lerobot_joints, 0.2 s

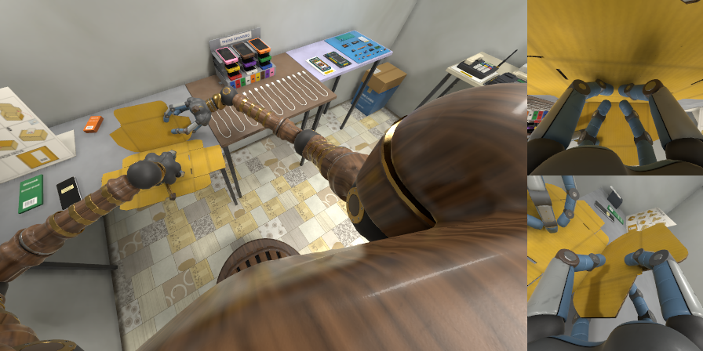R joints 29 49 -63 72 111 -60 17, 798 74 912, 7 97 -25, 100 -7 0, 56, tips 0 -38 179, 38 -1 179, 0 38 179, -39 -5 179. L joints 57 65 -107 132 22 -85 31, 638 157 849, 64 -2 -77, -52 73 -45, 27, tips 0 22 178, 21 4 177, 0 -25 179, -25 0 179. Torso joints 270. Base. Head -26 61. Camera 92 -28 1497, 43 -22 -87, -44 -90 0
{"right_j1.pos": 28.8, "right_j2.pos": 48.6, "right_j3.pos": -62.7, "right_j4.pos": 71.7, "right_j5.pos": 111.0, "right_j6.pos": -60.1, "right_j7.pos": 16.7, "right_grip.pos": 29, "right_thumb_x.pos": 0.0, "right_thumb_y.pos": -37.7, "right_thumb_z.pos": 179.0, "right_index_x.pos": 37.6, "right_index_y.pos": -1.0, "right_index_z.pos": 178.9, "right_middle_x.pos": 0.0, "right_middle_y.pos": 37.9, "right_middle_z.pos": 178.7, "right_ring_x.pos": -39.4, "right_ring_y.pos": -4.9, "right_ring_z.pos": 179.3, "left_j1.pos": 57.3, "left_j2.pos": 65.3, "left_j3.pos": -106.8, "left_j4.pos": 132.5, "left_j5.pos": 22.0, "left_j6.pos": -84.8, "left_j7.pos": 30.5, "left_grip.pos": 14, "left_thumb_x.pos": 0.0, "left_thumb_y.pos": 22.0, "left_thumb_z.pos": 177.6, "left_index_x.pos": 20.9, "left_index_y.pos": 3.6, "left_index_z.pos": 177.0, "left_middle_x.pos": -0.3, "left_middle_y.pos": -24.9, "left_middle_z.pos": 179.2, "left_ring_x.pos": -24.9, "left_ring_y.pos": 0.0, "left_ring_z.pos": 178.5, "t1.pos": 270.1, "forward.pos": 0.0, "left.pos": 0.0, "turn_left.pos": 0.0, "pan.pos": -26.4, "tilt.pos": 60.8}

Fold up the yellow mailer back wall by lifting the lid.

{"right_j1.pos": 29.2, "right_j2.pos": 48.0, "right_j3.pos": -62.5, "right_j4.pos": 71.6, "right_j5.pos": 110.4, "right_j6.pos": -58.1, "right_j7.pos": 15.4, "right_grip.pos": 28, "right_thumb_x.pos": 0.0, "right_thumb_y.pos": -37.7, "right_thumb_z.pos": 179.0, "right_index_x.pos": 40.4, "right_index_y.pos": 8.1, "right_index_z.pos": 179.1, "right_middle_x.pos": 0.1, "right_middle_y.pos": 37.7, "right_middle_z.pos": 178.8, "right_ring_x.pos": -51.1, "right_ring_y.pos": -34.3, "right_ring_z.pos": 177.0, "left_j1.pos": 57.4, "left_j2.pos": 64.5, "left_j3.pos": -107.9, "left_j4.pos": 131.2, "left_j5.pos": 20.4, "left_j6.pos": -83.8, "left_j7.pos": 31.0, "left_grip.pos": 26, "left_thumb_x.pos": 0.0, "left_thumb_y.pos": 44.4, "left_thumb_z.pos": 185.8, "left_index_x.pos": 53.5, "left_index_y.pos": -1.0, "left_index_z.pos": 186.6, "left_middle_x.pos": -0.3, "left_middle_y.pos": -25.2, "left_middle_z.pos": 179.3, "left_ring_x.pos": -25.2, "left_ring_y.pos": -0.1, "left_ring_z.pos": 178.7, "t1.pos": 269.1, "forward.pos": 0.0, "left.pos": 0.0, "turn_left.pos": 0.0, "pan.pos": -26.4, "tilt.pos": 60.8}
